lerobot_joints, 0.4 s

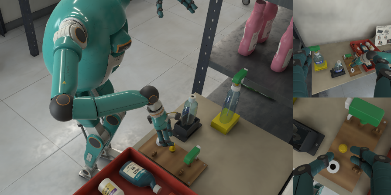R joints 52 76 -40 113 -114 68 -55, 515 -300 81, 39 11 -91, 25 -97 -1, 33, tips 0 -26 145, 12 25 146, -12 25 146. L joints 130 60 -59 131 -109 71 -11, 406 -46 494, 71 -56 -42, -60 -80 5, 126, tips 0 75 145, 12 -74 147, -12 -74 147. Torso joints 451. Base. Camera 723 -1152 1090, -26 69 -68, 92 40 6
{"right_j1.pos": 52.2, "right_j2.pos": 75.7, "right_j3.pos": -40.0, "right_j4.pos": 113.4, "right_j5.pos": -114.3, "right_j6.pos": 68.3, "right_j7.pos": -54.7, "right_grip.pos": 26, "right_thumb_x.pos": 0.0, "right_thumb_y.pos": -25.6, "right_thumb_z.pos": 145.4, "right_index_x.pos": 11.5, "right_index_y.pos": 24.7, "right_index_z.pos": 146.5, "right_middle_x.pos": -11.5, "right_middle_y.pos": 24.8, "right_middle_z.pos": 146.4, "left_j1.pos": 129.7, "left_j2.pos": 60.4, "left_j3.pos": -59.4, "left_j4.pos": 130.7, "left_j5.pos": -109.4, "left_j6.pos": 71.3, "left_j7.pos": -10.8, "left_grip.pos": 100, "left_thumb_x.pos": 0.0, "left_thumb_y.pos": 75.1, "left_thumb_z.pos": 145.4, "left_index_x.pos": 11.5, "left_index_y.pos": -74.1, "left_index_z.pos": 146.5, "left_middle_x.pos": -11.5, "left_middle_y.pos": -74.1, "left_middle_z.pos": 146.5, "t1.pos": 450.6, "forward.pos": 0.0, "left.pos": 0.0, "turn_left.pos": 0.0}

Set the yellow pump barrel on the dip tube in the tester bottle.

{"right_j1.pos": 51.9, "right_j2.pos": 71.7, "right_j3.pos": -42.2, "right_j4.pos": 109.4, "right_j5.pos": -117.9, "right_j6.pos": 66.8, "right_j7.pos": -55.1, "right_grip.pos": 26, "right_thumb_x.pos": 0.0, "right_thumb_y.pos": -25.1, "right_thumb_z.pos": 145.6, "right_index_x.pos": 11.5, "right_index_y.pos": 23.9, "right_index_z.pos": 146.4, "right_middle_x.pos": -11.5, "right_middle_y.pos": 24.9, "right_middle_z.pos": 146.4, "left_j1.pos": 129.7, "left_j2.pos": 60.4, "left_j3.pos": -59.4, "left_j4.pos": 130.7, "left_j5.pos": -109.4, "left_j6.pos": 71.3, "left_j7.pos": -10.8, "left_grip.pos": 100, "left_thumb_x.pos": 0.0, "left_thumb_y.pos": 75.2, "left_thumb_z.pos": 145.4, "left_index_x.pos": 11.5, "left_index_y.pos": -74.1, "left_index_z.pos": 146.5, "left_middle_x.pos": -11.5, "left_middle_y.pos": -74.1, "left_middle_z.pos": 146.5, "t1.pos": 450.5, "forward.pos": 0.1, "left.pos": 0.1, "turn_left.pos": 0.0}
